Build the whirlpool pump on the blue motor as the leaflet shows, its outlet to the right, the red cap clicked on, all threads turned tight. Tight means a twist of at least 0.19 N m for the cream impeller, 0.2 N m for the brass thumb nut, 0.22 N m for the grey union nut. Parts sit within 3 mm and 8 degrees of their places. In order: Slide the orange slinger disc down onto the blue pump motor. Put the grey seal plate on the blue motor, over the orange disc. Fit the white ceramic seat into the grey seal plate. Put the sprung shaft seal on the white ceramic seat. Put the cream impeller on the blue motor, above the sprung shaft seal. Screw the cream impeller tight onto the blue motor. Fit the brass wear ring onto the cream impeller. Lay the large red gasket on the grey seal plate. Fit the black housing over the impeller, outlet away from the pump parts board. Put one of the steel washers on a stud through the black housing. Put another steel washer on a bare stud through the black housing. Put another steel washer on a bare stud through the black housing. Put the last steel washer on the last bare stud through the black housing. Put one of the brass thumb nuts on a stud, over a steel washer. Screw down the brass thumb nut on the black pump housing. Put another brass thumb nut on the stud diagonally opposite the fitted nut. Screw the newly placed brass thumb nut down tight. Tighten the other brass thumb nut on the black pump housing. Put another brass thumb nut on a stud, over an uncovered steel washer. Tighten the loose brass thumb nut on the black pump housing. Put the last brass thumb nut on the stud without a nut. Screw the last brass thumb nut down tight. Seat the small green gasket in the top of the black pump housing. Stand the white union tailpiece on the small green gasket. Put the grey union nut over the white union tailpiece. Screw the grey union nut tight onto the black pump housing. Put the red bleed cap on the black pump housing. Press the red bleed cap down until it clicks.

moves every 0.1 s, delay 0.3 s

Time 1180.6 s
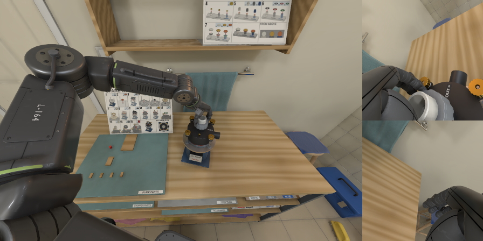C542 R619558290500600500531500595081t513490603i518589604m503590605r489590602l476588586e621534195 L523589352498600499412498452054t513493605i520427605m505427606r492466549l482466544e433526322 E518542

L499499499498573498500t501468493i499516498m500516496l500499499
L499499498498557497500t499473495i499514499m501514497r500499498
L499499498498536498500t499478496i498512499m501512497
Lt498484498i498508500m501509499l500500499
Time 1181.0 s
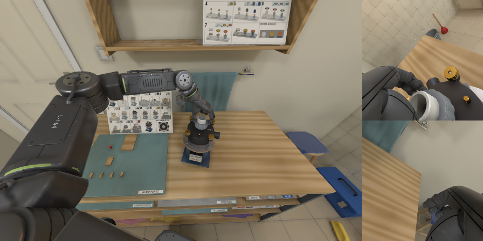C542 R619558290500600500531500595081t513490603i518589604m503590605r489590602l476588586e621534195 L523589353498600501403498525051t514492605i520428605m504429605r492465549l482466544e434541327 E518542

Lt497488499i498506500m500507499
Lt497491500i499504500m501505500
Lt498493500i500503500m501504500
Lt499492500i500504500r500500501l500500501
